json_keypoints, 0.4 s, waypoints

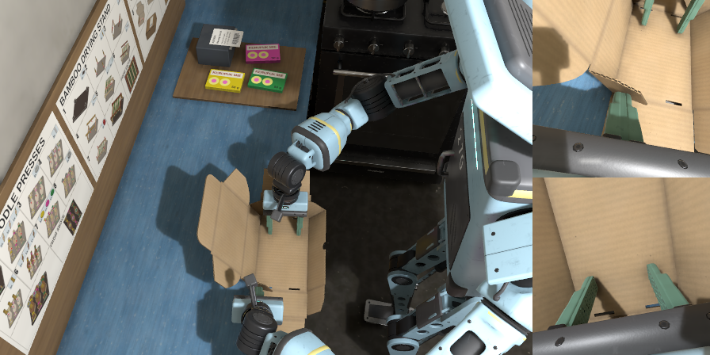R 443 0 817, -2 26 -97, 99 10 0, 65. L 480 196 850, 12 -69 -71, -99 -11 -6, 0. Base. Camera 372 657 2048, 10 -55 -83, -99 -16 -1
{"right": {"points": [446.3, -31.2, 932.7, 401.1, -4.7, 816.6, 485.5, 3.9, 816.8]}, "left": {"points": [466.0, 279.3, 934.9, 470.5, 194.8, 849.2, 490.3, 197.1, 850.3]}, "base": [0.0, 0.0, 0.000]}

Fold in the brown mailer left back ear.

{"right": {"points": [444.6, -32.6, 920.2, 398.5, -6.9, 804.3, 483.7, 1.7, 803.9]}, "left": {"points": [463.9, 236.6, 931.2, 472.1, 152.5, 845.4, 492.0, 155.0, 847.3]}, "base": [0.0, 0.1, 0.000]}
